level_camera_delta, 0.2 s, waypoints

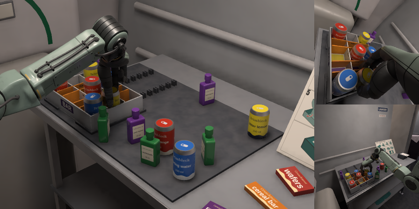R -138 609 1154, 0 100 0, -2 0 100, 55, tips 19 17 149, 31 92 150, 8 92 150, -13 51 68. Camera 1556, 0 49 87, 100 1 0

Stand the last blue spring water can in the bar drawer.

R500500500500500500506t500499500i500504500m500505500r500497508
